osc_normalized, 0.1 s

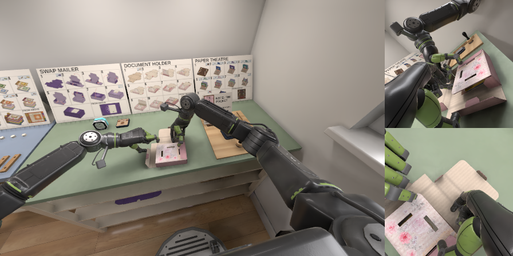R 504 -21 826, -60 18 -78, 79 31 -53, 40, tips 15 9 115, 15 84 116, 6 44 74, -10 40 66, -21 39 59. L 498 88 844, 15 -51 -85, -10 85 -52, 40, tips 14 -9 116, 15 -85 116, 6 -44 74, -10 -40 66, -21 -39 60. Base. Head -12 44. Camera 101 -17 1315, 70 -15 -70, -21 -98 0

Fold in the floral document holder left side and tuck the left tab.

[-0.001, 0.003, 0.000, 0.000, 0.000, 0.000, 0.01, 0.000, 0.000, 0.000, 0.000, 0.000, 0.000, 0.000, 0.000, 0.000, 0.000, 0.000, 0.000, 0.000, 0.000, 0.000, -0.005, 0.008, -0.034, 0.000, 0.000, 0.000, 0.17, 0.000, 0.000, 0.000, 0.000, 0.000, 0.000, 0.000, 0.000, 0.000, 0.000, 0.000, 0.000, 0.000, 0.000, 0.000, 0.000, 0.000, 0.000, 0.000, 0.000]
